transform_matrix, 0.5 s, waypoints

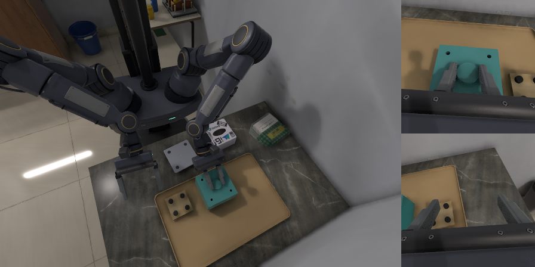R 521 -120 168, 82 -3 -58, -4 -100 0, 99. L 556 132 92, 81 8 -59, 10 -100 0, 37. Base. Camera 727 -28 818, -47 21 -86, 33 94 5
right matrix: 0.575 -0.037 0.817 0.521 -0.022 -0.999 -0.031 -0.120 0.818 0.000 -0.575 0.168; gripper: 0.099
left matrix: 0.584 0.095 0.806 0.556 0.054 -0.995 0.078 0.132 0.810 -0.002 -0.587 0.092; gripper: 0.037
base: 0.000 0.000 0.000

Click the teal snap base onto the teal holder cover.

right matrix: 0.575 -0.038 0.817 0.521 -0.022 -0.999 -0.031 -0.120 0.818 0.000 -0.575 0.168
left matrix: 0.584 0.095 0.806 0.556 0.054 -0.995 0.078 0.131 0.810 -0.002 -0.586 0.089; gripper: 0.058
